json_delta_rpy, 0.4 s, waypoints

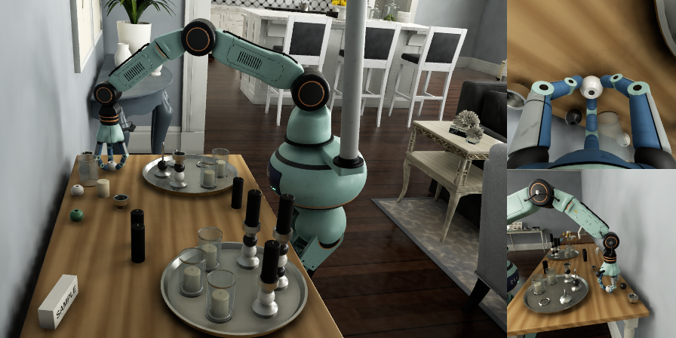R 597 -144 25, -1 0 -100, -13 99 0, 30, tips 0 -23 146, 20 12 146, -20 12 146. Base. Camera 488 1328 650, -24 -89 -39, -97 22 9

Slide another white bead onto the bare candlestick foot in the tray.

{"arm": {"position": {"x": -26.3, "y": -3.5, "z": 46.3}, "rotation": {"roll": 0.0, "pitch": 0.0, "yaw": 0.8}, "grip": 0.10, "thumb": {"thumb_x": 0.0, "thumb_y": 6.9, "thumb_z": -2.9}, "index": {"index_x": -9.0, "index_y": -5.1, "index_z": -3.8}, "middle": {"middle_x": 8.0, "middle_y": -5.0, "middle_z": -4.0}}, "base": {"forward": -0.2, "left": 0.2, "turn_left": 0.0}}
